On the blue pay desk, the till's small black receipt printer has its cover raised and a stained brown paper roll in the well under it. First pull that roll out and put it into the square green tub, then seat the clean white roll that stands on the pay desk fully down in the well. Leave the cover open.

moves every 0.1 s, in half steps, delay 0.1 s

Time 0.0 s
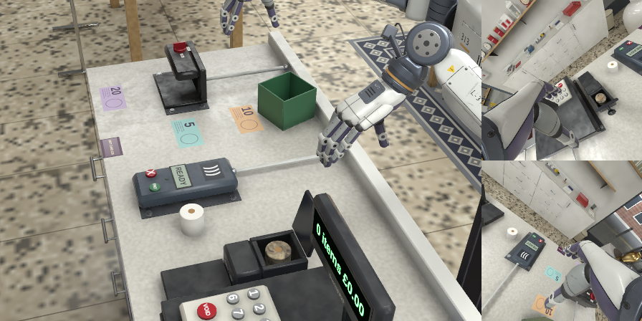C538 R501674602500600500404500473096t515488623i521606624m504606625r487607622l472604602e553669674 L544673482500600500596500527096t515512623i521394624m504394625r487393622l472396602e622663439

hold
B500495495
B500482483
B500466467
B501453454
B502448448
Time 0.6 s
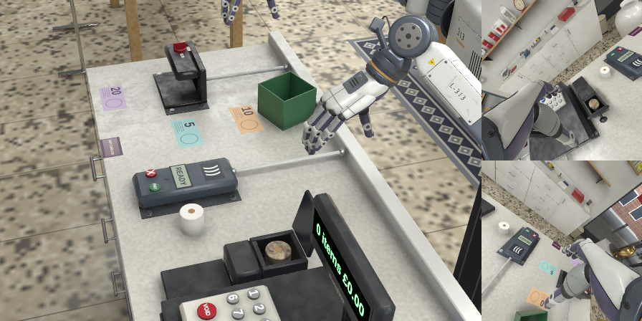C538 R501674625500600501402500481096t515488623i521606624m504606625r487607622l472604602e558669694 L534673502500600501598500519096t515512623i521394624m504394625r487393622l472396602e608664454

B504449450
B505458458
B504474474
B502491490
hold
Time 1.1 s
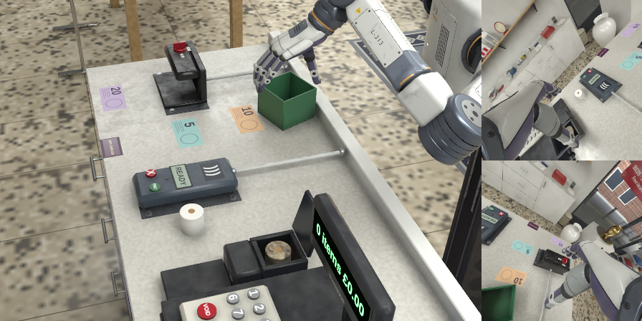C538 R501675665500600499400500494096t515488623i521606624m504606625r487607622l472604602e567669722 L518673539500600499600500506096t515512623i521394624m504394625r487393622l472396602e587663478

hold
hold
hold
hold
hold
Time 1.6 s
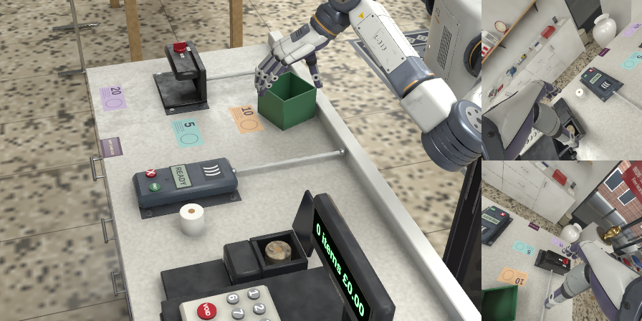C538 R501674663500600500400500493096t515488623i521606624m504606625r487607622l472604602e567669722 L519673537500600500600500507096t515512623i521394624m504394625r487393622l472396602e587663478

hold
hold
hold
hold
Lm500503500
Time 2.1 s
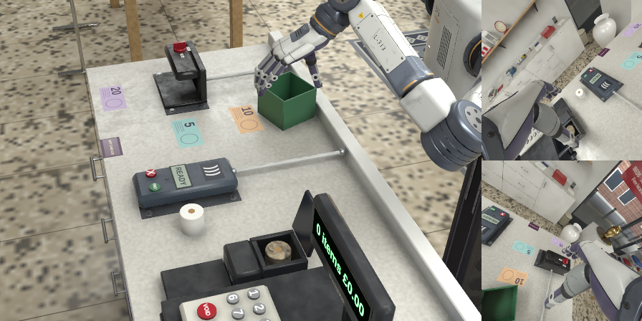C538 R501674662500600500400500493096t515488623i521606624m504606625r487607622l472604602e567669722 L519673536500600500600500507096t515512623i521394624m504394625r487393622l472396602e587663478

Li498500500m500520498r500513502l500503502
Li496500500m500547483r500546492l502524507
Li495500500m502555459r502561468l506556494
Lm502538455r503548450l507560465
Li498500500m502514469r502519456l504536454
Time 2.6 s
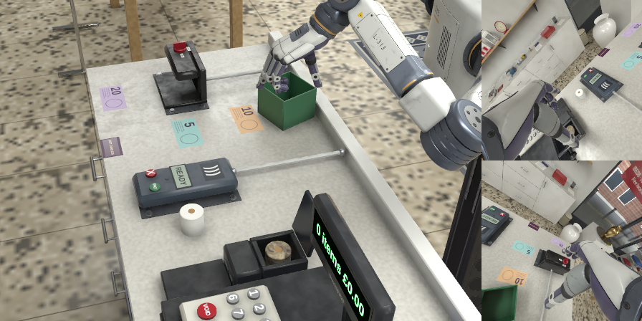C538 R501674662500600500400500493096t515488623i521606624m504606625r487607622l472604602e567669722 L519673536500600500600500507074t515512623i517395624m505450596r488451601l476441604e587663478

Ll501507468
Lm500500496r500500492l500499486
Lt500498501i500502501r500500497
L499512489500504500500t500488501i500511501l501500497
L498530476500510500500i500512501
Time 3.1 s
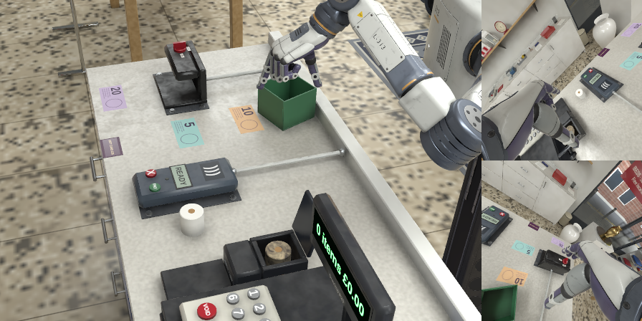C538 R501674662500600500400500493096t515488623i521606624m504606625r487607622l472604602e567669722 L519673536500600500600500506070t515511623i515396624m506456575r490460567l478461561e587663478

L496554459500518500500t500487501i500513500
L494572444500524500500i500511500
L493582433500526500500t500494499i500506500
L492586431500528500500t500501499i500503500
L492588431500528500500t500488500i500515499m500500498r500500498l500500499
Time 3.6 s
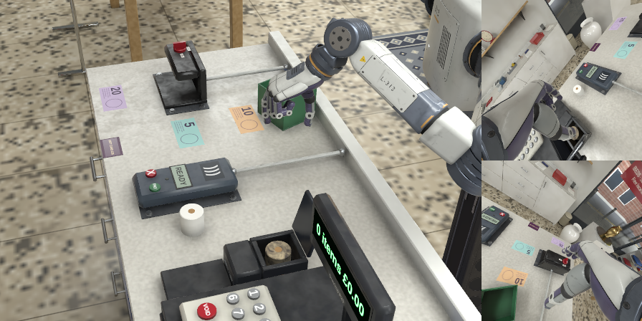C538 R501674662500600500400500493096t515488623i521606624m504606625r487607622l472604602e567669722 L517692521500600500599500485044t515495625i515415625m506456575r490460566l479461560e601674470

L493588433501528502500t500496500i500501500m501500500r501500500l500500499
L493588433501528502500r500500501l500500501
L492590431500530500500m500500501r500500501l500500501
L492590436500528500500
L492594445500524500500
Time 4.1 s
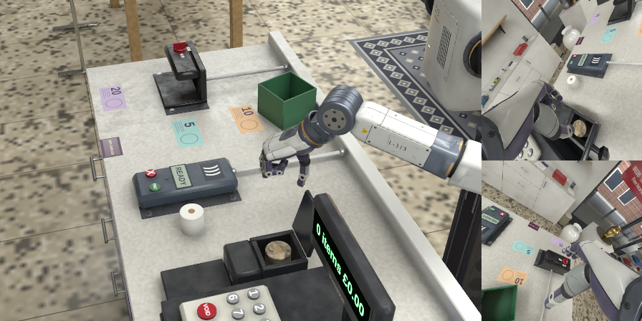C538 R501674662500600500400500493096t515488623i521606624m504606625r487607622l472604602e567669722 L515713506500600500593500462039t515491625i515416625m506456574r490460566l478461560e611679466

L495596457500518500500e512512498
L496600468498514501500e504512500
L497582481498508501500
L501564493500504500500
L500534500
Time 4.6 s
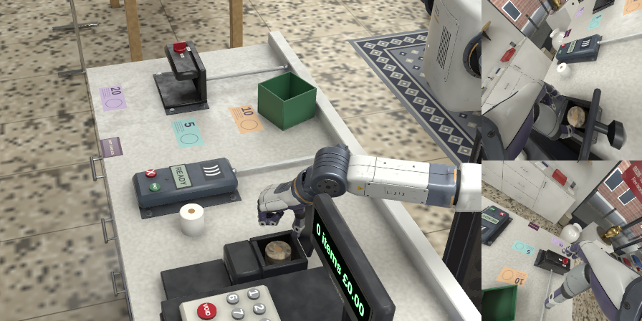C538 R501674662500600500400500493096t515488623i521606624m504606625r487607622l472604602e567669722 L514736497500600500587500451040t515491625i515416625m506456574r490460566l478461560e614683466

L500514500
L500500500
hold
hold
L499522498
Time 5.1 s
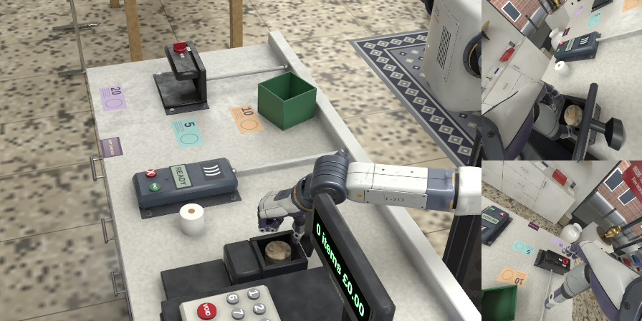C538 R501674662500600500400500493096t515488623i521606624m504606625r487607622l472604602e567669722 L514739497500600500587500451040t515491625i515416625m506456574r490460566l478461560e613684466

L498544496
L501554497
L500546500
L500540500
L500532500
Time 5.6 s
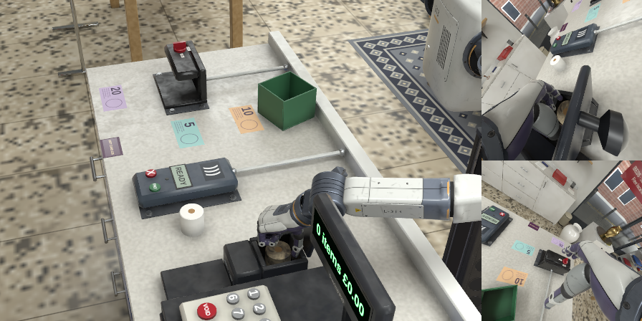C538 R501674662500600500400500493096t515488623i521606624m504606625r487607622l472604602e567669722 L514751496500600500587500451040t515491625i515416625m506456574r490460566l478461560e612687467

L500516500
L501506502
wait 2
L500500500t500495500i500505500
hold
Lt500495500i500505500
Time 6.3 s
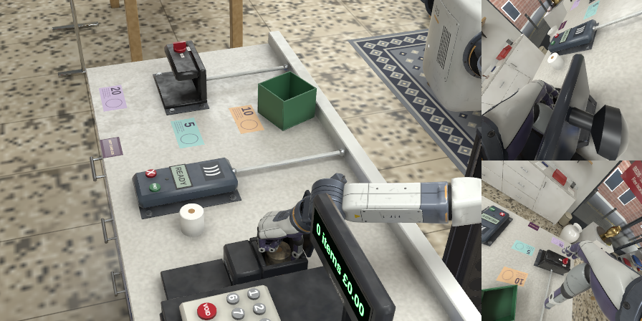C538 R501674662500600500400500493096t515488623i521606624m504606625r487607622l472604602e567669722 L514753496500600500587500451035t515487625i515419625m506456574r490460566l478461560e612687467

Lt500497500i500505500
Lt500497500l500500499
Lt501488499i501512499m500500497r500500497l501500497
Lt501480497i502520497
Lt501479496i502520496m500500497r500500497l501499497
L500488500t501476495i502522495m500500497r500500497l501500497
L500466500m500500497r500500497l500500498
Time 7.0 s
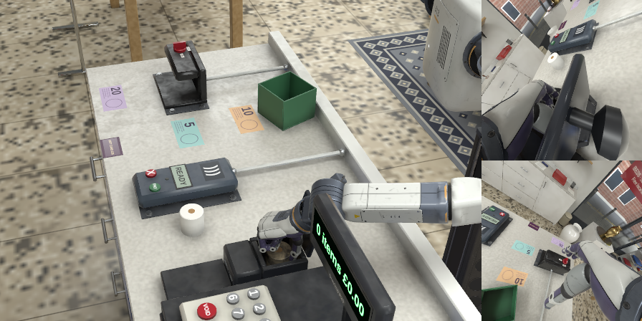C538 R501674662500600500400500493096t515488623i521606624m504606625r487607622l472604602e567669722 L514753496500600500587500451031t515485625i515422625m506456571r490460563l479460556e612687467

L500440500m500500497r500500497l500500498
L500420500t501478496m500500497r500500497l500500498
L499410510
L498410526m500500497r500499498l500499498
L497428552
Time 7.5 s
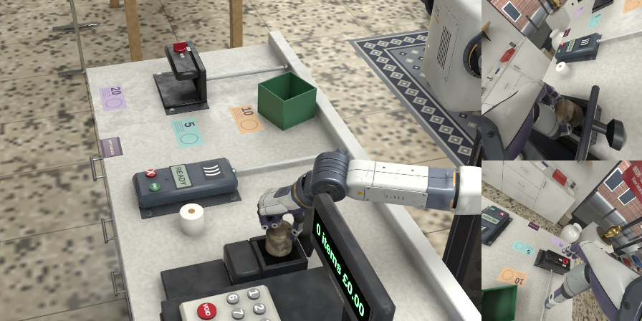C538 R501674662500600500400500493096t515488623i521606624m504606625r487607622l472604602e567669722 L514733498500600500587500451031t515485624i515422625m506456566r490460558l479460553e613683466

L495458583t501477496m500500497r500499499e472490507
L494484606
L493494611m500499498r499499499l500499499
L494498613
L493498611
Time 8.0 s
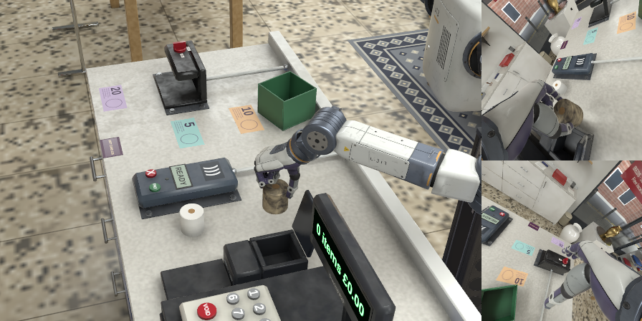C538 R501674662500600500400500493096t515488623i521606624m504606625r487607622l472604602e567669722 L513727521500600500587500451031t515485625i515422625m506455563r490459557l478459552e606683468

L495496615r500498499
L496496612
L497496614e433506537
L498496613
L501496614
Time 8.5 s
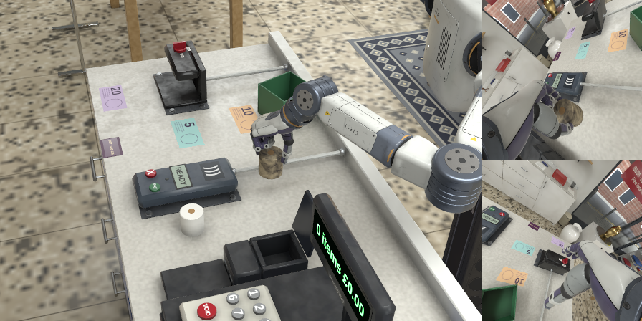C538 R501674662500600500400500493096t515488623i521606624m504606625r487607622l472604602e567669722 L511726550500600500587500451031t515485625i515422625m506455562r490457556l478458551e590686476

L506498613
L507496612
L512494612
L513496611e437500569
L516496612
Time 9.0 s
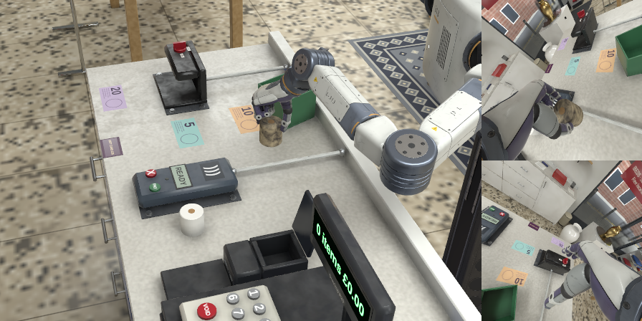C538 R501674662500600500400500493096t515488623i521606624m504606625r487607622l472604602e567669722 L513725579500600500587500451031t515485625i515422625m506455562r490457556l478458551e572688491

L518496611
L522496611
L524496610
L527496611e456498595
L529496610e462494596
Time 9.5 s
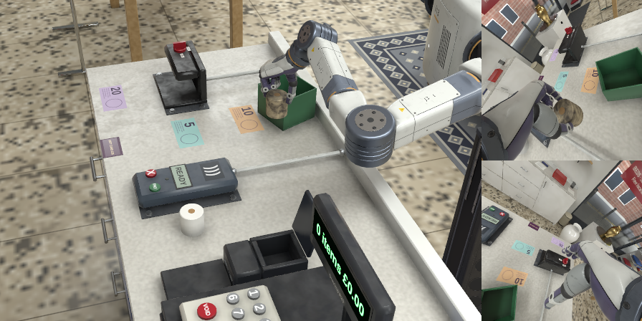C538 R501674662500600500400500493096t515488623i521606624m504606625r487607622l472604602e567669722 L518725608500600500587500451031t515485624i515422625m506455562r490457556l478458551e558689512

L529496607e468494600
L530498609e475496603
L530496609e481494606
L528496605e488494607
L529498603e492478598
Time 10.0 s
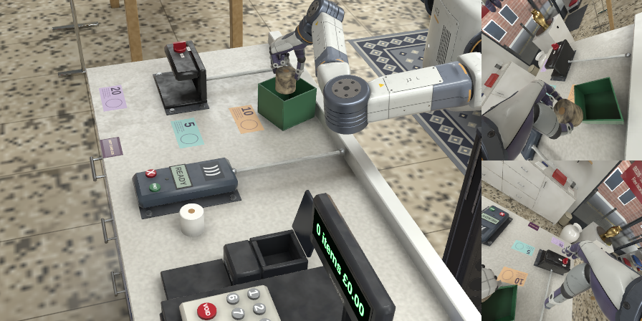C538 R501674662500600500400500493096t515488623i521606624m504606625r487607622l472604602e567669722 L526724636500600500587499451031t515485624i515422625m506455562r490457556l478458551e550688538

L522508581e497472577
L515524551501500502500e500486546
L505526522
hold
hold
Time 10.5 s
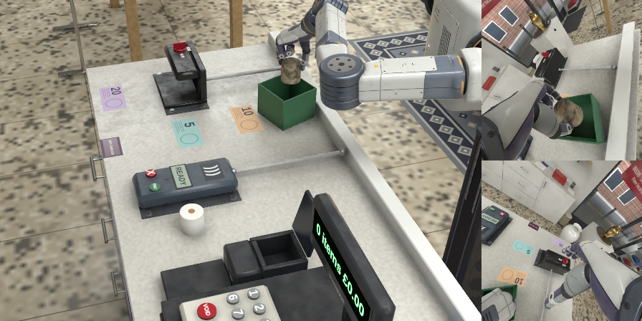C538 R501674662500600500400500493096t515488623i521606624m504606625r487607622l472604602e567669722 L530728652500600500587500451031t515485624i515422625m506455562r490457556l478458551e549685556

hold
hold
L500522500
L497546499
L497572499500498500500
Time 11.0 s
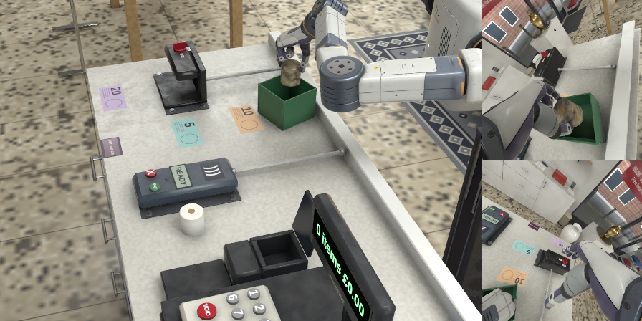C538 R501674662500600500400500493096t515488623i521606624m504606625r487607622l472604602e567669722 L530731652500600500587500451031t515485624i515422625m506455562r490457556l478458551e549686555

L499588498
L500592500
L500584500e518566499
L500562500e517556502
L502542499
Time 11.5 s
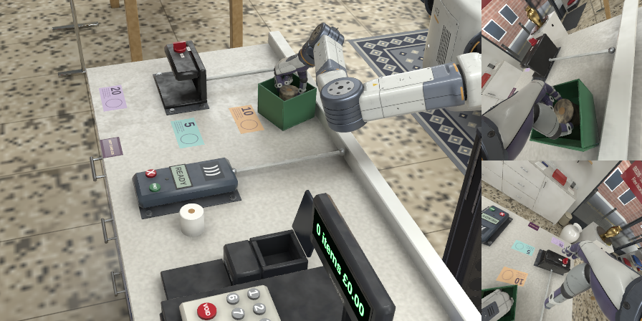C538 R501674662500600500400500493096t515488623i521606624m504606625r487607622l472604602e567669722 L530752651500600500587500451031t515485624i515422625m506455562r490457556l478458551e552699555

L500520500500500500500
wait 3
L500502500t501483497i502517497
Lt500494500i500506500
Lt500501500i500499500
Lt500503500i500497500
Lt500505500i500495500
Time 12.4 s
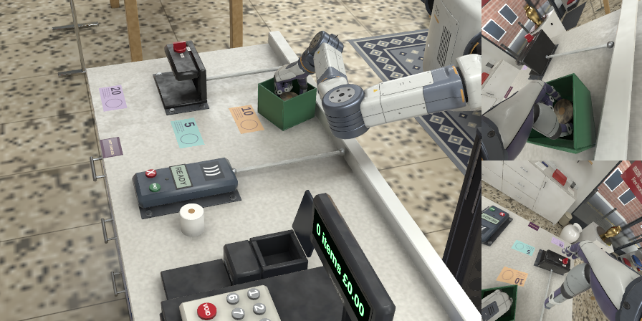C538 R501674662500600500400500493096t515488623i521606624m504606625r487607622l472604602e567669722 L530756651500600500587500451033t515487625i515421625m506455562r490457556l478458551e554703555

Lt500508500i500491500m500501505r500502503l501502502
Lt500506500i500494500m500501506r500503504l501502505
Lt500502500m500500507r500500505l500501504
L500496500m500500506r500501503l500501503
L500476500m500500505r500500502l500500502
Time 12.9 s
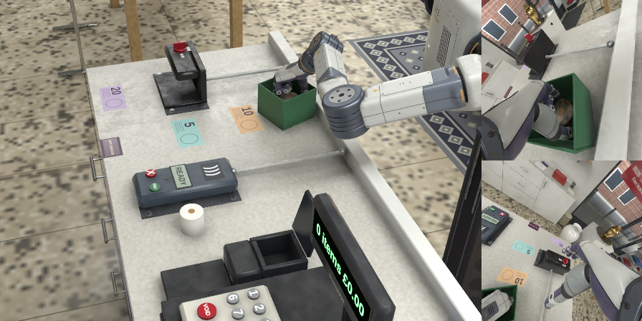C538 R501674662500600500400500493096t515488623i521606624m504606625r487607622l472604602e567669722 L530756651500600500587500451045t515494625i515413625m506456568r490459560l479460555e554704555

L500454500r500500502
L500426500m500500502r500500502l501500502
L497408495r500500502e485450497
L485410472r500500502l500500502e484446475
L470432446500498500500r500500502
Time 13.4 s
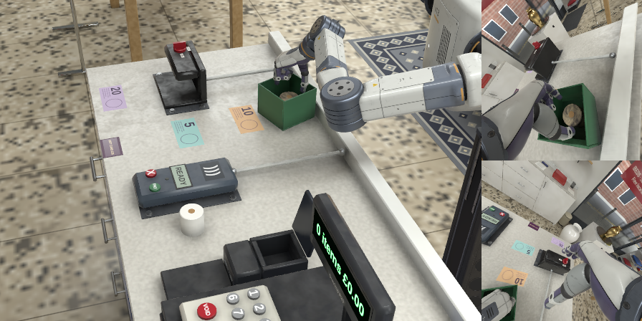C538 R501674662500600500400500493096t515488623i521606624m504606625r487607622l472604602e567669722 L529742651500600500587500451044t515494625i515413625m506456574r490459564l479461558e551697555

L458466420l500500501
L451494406500498500500r500501501
L447510399499496498500
L449512403
L449512403500496500500e516498418
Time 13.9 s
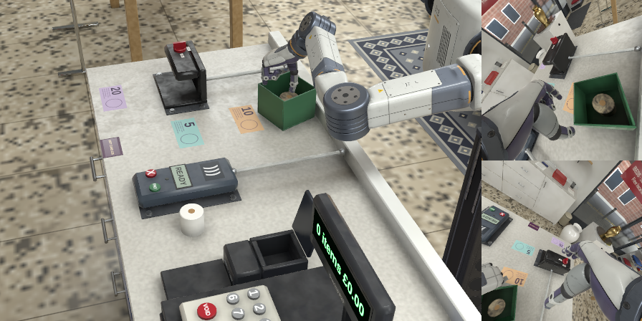C538 R501674662500600500400500493096t515488623i521606624m504606625r487607622l472604602e567669722 L519734631500600500588500453044t515494625i515413625m506456574r490460566l478461559e551693537

L449510403
L449508403500498500500
L449510403500496500500
L447510404
L446512402500496500500e528494439
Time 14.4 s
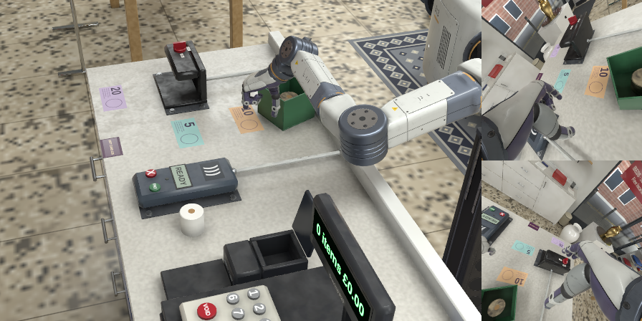C538 R501674662500600500400500493096t515488623i521606624m504606625r487607622l472604602e567669722 L504737603500600500590500456044t515494625i515413625m506456574r490460566l478461559e558693513

L448510401
L449510403500498500500
L449510403500496500500
L449510403
L449510403498496501500
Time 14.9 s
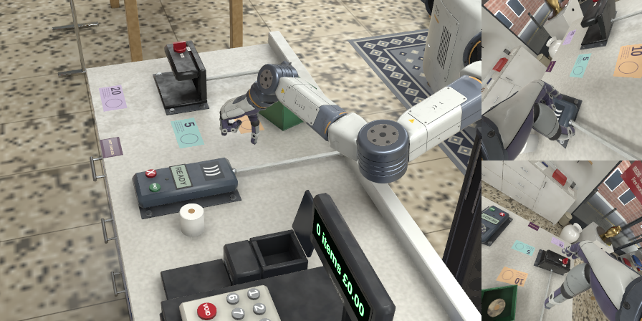C538 R501674662500600500400500493096t515488623i521606624m504606625r487607622l472604602e567669722 L492739580500600500591500458044t515494625i515413625m506456574r490460566l478461559e564692503

L449510403e516492475
L450510404500498500500
L447510399500496500500
L449510403500496500500
L449510403
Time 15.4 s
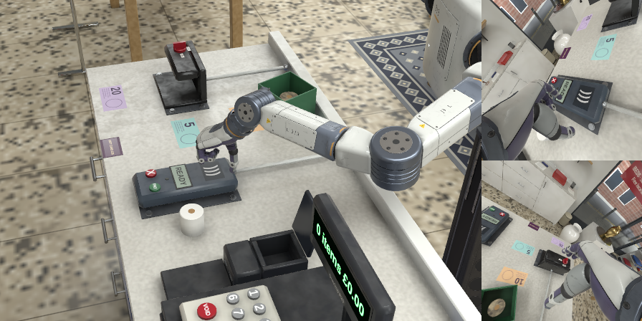C538 R501674662500600500400500493096t515488623i521606624m504606625r487607622l472604602e567669722 L477742552500600500592500461044t515494625i515413625m506456574r490460566l478461559e568691497

L451512406500496500500
L454516416
L468524442
L484532470
L494524489
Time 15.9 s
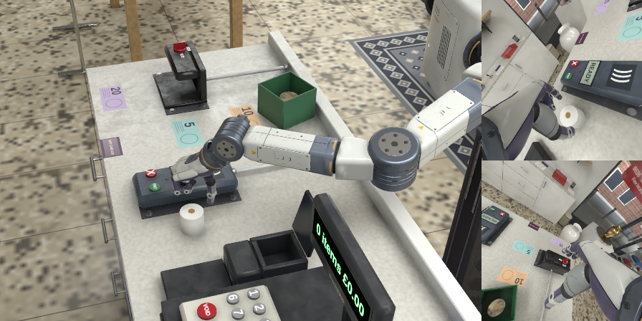C538 R501674662500600500400500493096t515488623i521606624m504606625r487607622l472604602e567669722 L467746533501600500593500463044t515494625i515413625m506456574r490460566l478461559e567693499

hold
hold
hold
hold
L498518501
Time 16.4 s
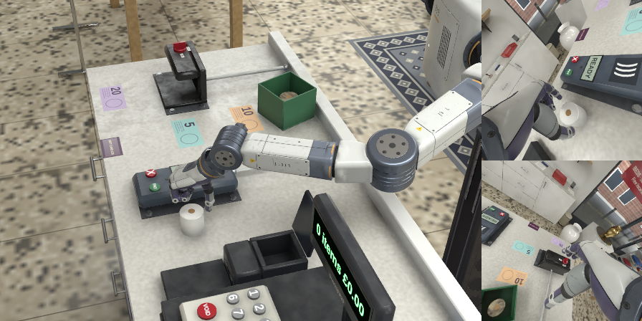C538 R501674662500600500400500493096t515488623i521606624m504606625r487607622l472604602e567669722 L466749531500600500593500463044t515494625i515413625m506456574r490460566l478461559e567694500

L496534500e498508508
L498540501
L497532499
L500520500
L500506500
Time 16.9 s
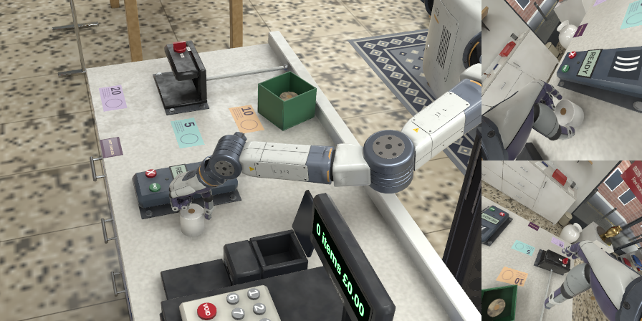C538 R501674662500600500400500493096t515488623i521606624m504606625r487607622l472604602e567669722 L466756531501600500593499463044t515494625i515413625m506456574r490460566l478461559e566697501

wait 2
Lt500497500i500505500
hold
Lt500497500i500505500
Lt500497500i500505500
Lt500497500i500505500
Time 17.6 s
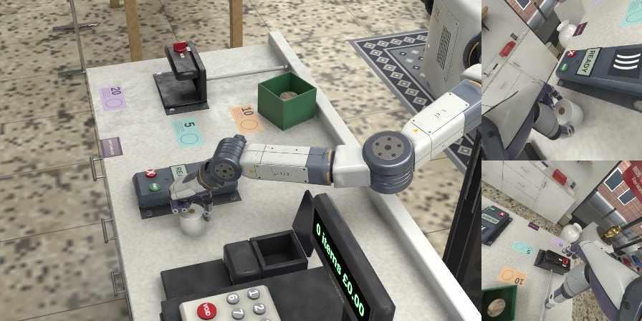C538 R501674662500600500400500493096t515488623i521606624m504606625r487607622l472604602e567669722 L466757531500600500593500463038t515491625i515418625m506456574r490460566l478461559e566697502

Lt500497500i500505500
Lt500497500i500505500
Lt501498500i501503500
Lt501489499i501511498m500500498r500499498l500500499
Lt501481497i502519496m500500497r500500497l501500497
L500488500t501478497i502521496m500500497r500500497
L500466500t501476496i502522495m500500497r500500497l501499497
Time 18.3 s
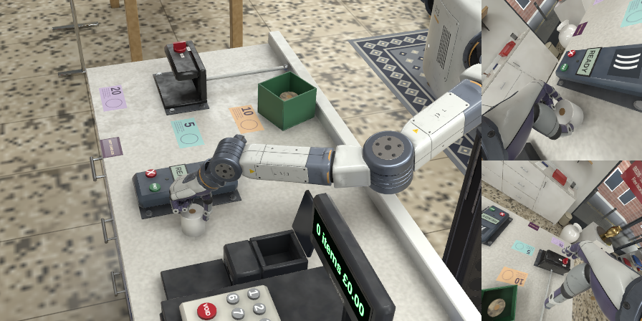C538 R501674662500600500400500493096t515488623i521606624m504606625r487607622l472604602e567669722 L466757531500600500593500463032t515487624i515424625m506456572r490460564l479461557e566697502

L508438493m500500497r500500497
L524418485i503522495m500500497r500500497l500500498
L543418470500504500500m500500497r500500497l500500498
L563430454500506500500
L580450442500506500500t502477496m500500497r500499497l500499498e569472423
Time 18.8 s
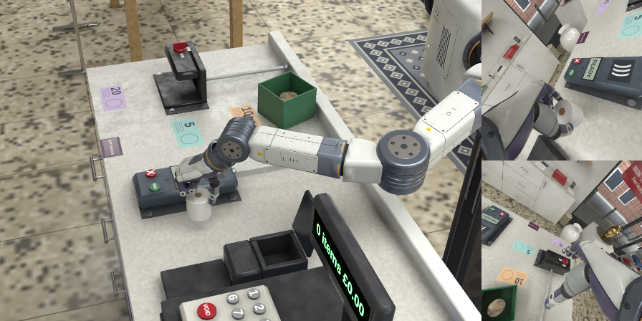C538 R501674662500600500400500493096t515488623i521606624m504606625r487607622l472604602e567669722 L472740527500600500592500461032t514487624i515424625m506456567r490460559l479460554e570691494

L587464438500506500500
L589472437502508499500m500500497l500499498
L589478437502508499500m500499498r499499499
L588476436502508499500
L590476435499508498500
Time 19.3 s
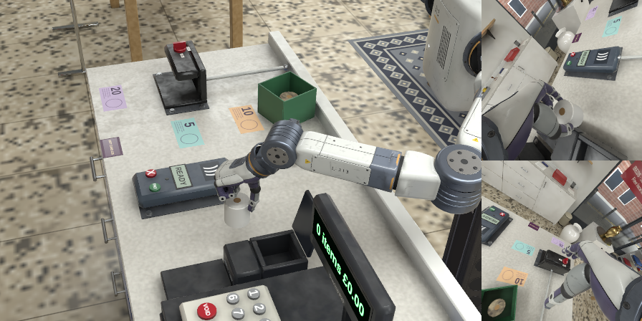C538 R501674662500600500400500493096t515488623i521606624m504606625r487607622l472604602e567669722 L494731511499600500590501456032t515487624i516424625m506455563r490459557l478459551e591686475

L587484438499508498500r500498499
L580500442502506499500
L562520455502504499500
L534534474
L512534493499502498500
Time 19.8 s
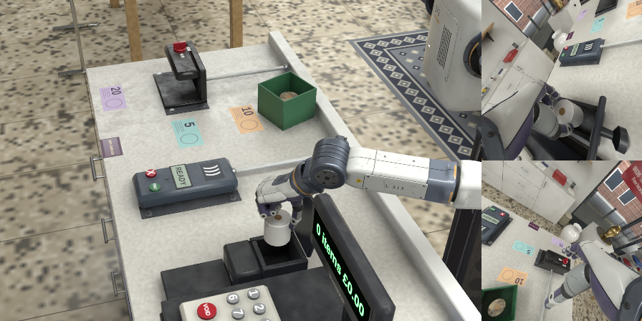C538 R502674662500600500400500493096t515488623i521606624m504606625r487607622l472604602e567669722 L514732497499600500587501451032t515487624i516424625m506455563r490457556l478459551e614682466

hold
L498504501
hold
hold
hold
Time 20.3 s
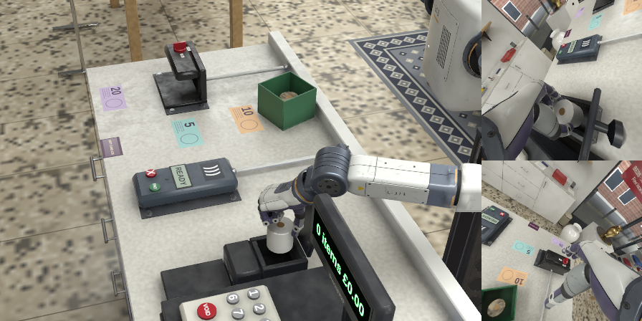C538 R501674662500600500400500493096t515488623i521606624m504606625r487607622l472604602e567669722 L514734497500600500587500451032t515487624i516424625m506455563r490457556l478459551e614683466

hold
L500516500
L499534498
L499556498
L499564498
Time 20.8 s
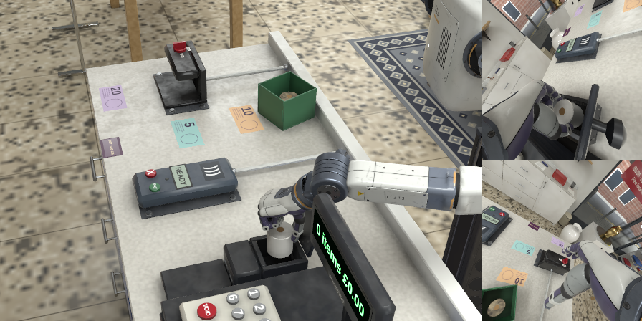C538 R501674662500600500400500493096t515488623i521606624m504606625r487607622l472604602e567669722 L514739496500600500587500451032t515487624i516424625m506455563r490457556l478459551e614684466

L500560500e496506502
L500546500
L498532501t504477496l500499500
L501526502
hold
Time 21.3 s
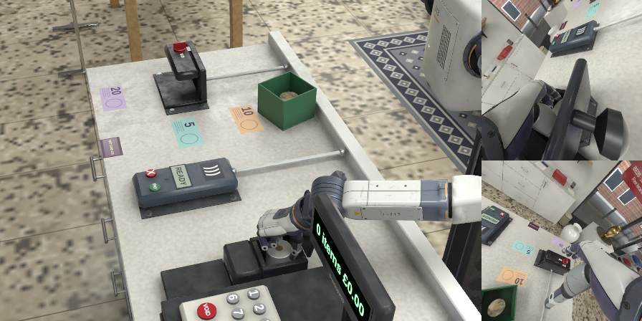C538 R501674662500600500400500493096t515488623i521606624m504606625r487607622l472604602e567669722 L514752496500600500587500451032t516487624i516424625m506455563r490457556l478458551e612686467

L500504500
Lt501477496
hold
Lt500483498i501517497
Lt500494500i500506500
Lt500501500i500499500
Lt500503500i500497500
Lt501504500i501496500
Lt500503500
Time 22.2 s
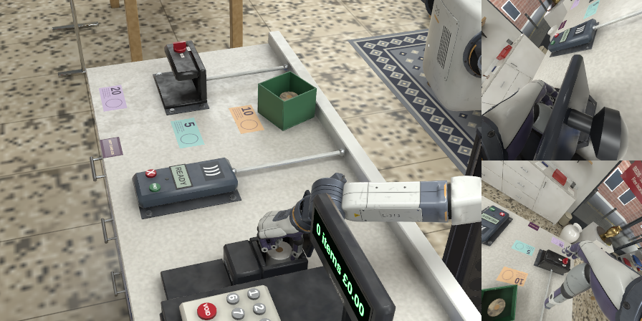C538 R501674662500600500400500493096t515488623i521606624m504606625r487607622l472604602e567669722 L514753496500600500587500451037t516490625i515421625m506455563r490457556l478458551e612687467

Lt500503500
Li500499500
L502496499
L502480499t501502500
L501458502t501503500
L501432506t501501500i500498500m500500501
L502416512t500498500m500501504r500500503l500501501
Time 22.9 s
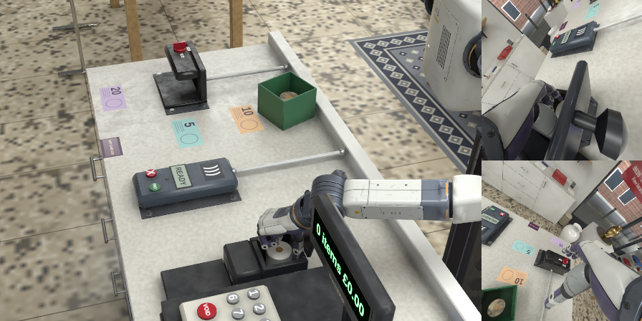C538 R501674662500600500400500493096t515488623i521606624m504606625r487607622l472604602e567669722 L514749496500600500587500451041t517493625i516418625m506455563r490457556l478458551e613686467

L506410527t499497500m500501507r500502506l501503503
L511410540i499499500m500501507r500504505l501502506
L515412551m500500506r500502505l500500504
L515414556t499499500m500500504r500499503l500500502
L514416559502502499500r500499503l500500502
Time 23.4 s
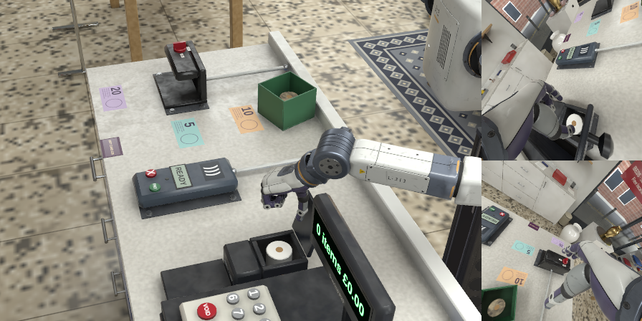C538 R501674662500600500400500493096t515488623i521606624m504606625r487607622l472604602e567669722 L516727504500600499587500451039t516491625i515416626m506456571r490460562l478460556e614681466

L511424553r500500502
L509438541m500500501
L507456528r500501501l501500501
L503478514
L500494504500500500500r500500501
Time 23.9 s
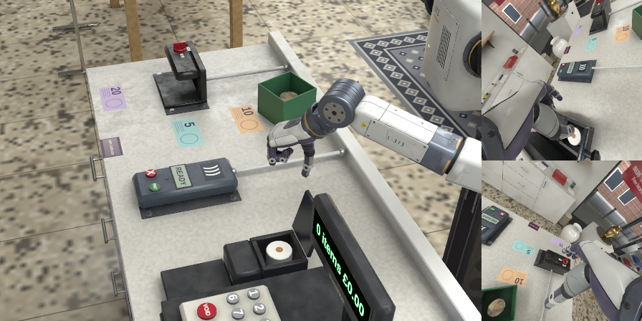C538 R501674662500600500400500493096t515488623i521606624m504606625r487607622l472604602e567669722 L519709516500600500587500450039t515490625i515416625m506456574r490460565l478460558e610678467

L500502500l500501501
hold
hold
hold
hold
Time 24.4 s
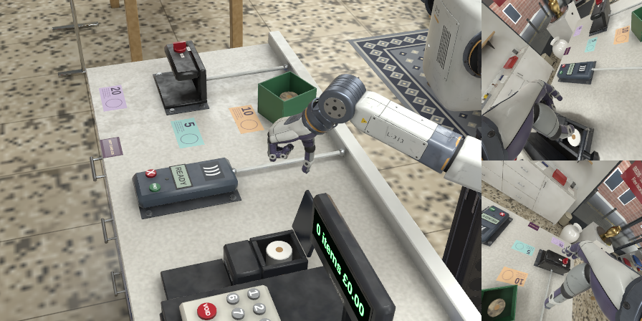C538 R501674662500600500400500493096t515488623i521606624m504606625r487607622l472604602e567669722 L519708517500600500587500450039t515490625i515416625m506456574r490460566l479461559e610678467

hold
hold
hold
hold
hold
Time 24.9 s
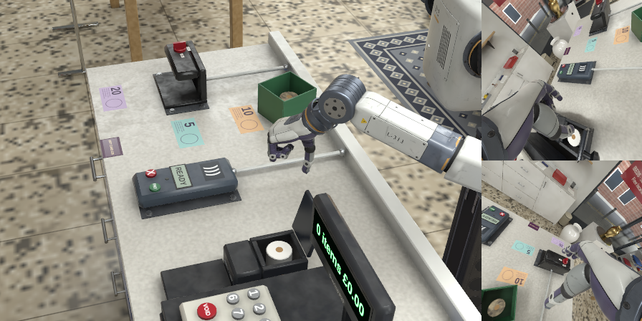C538 R501674662500600500400500493096t515488623i521606624m504606625r487607622l472604602e567669722 L519708517500600500587500450039t515490625i515416625m506456574r490460566l479461559e610678467

done
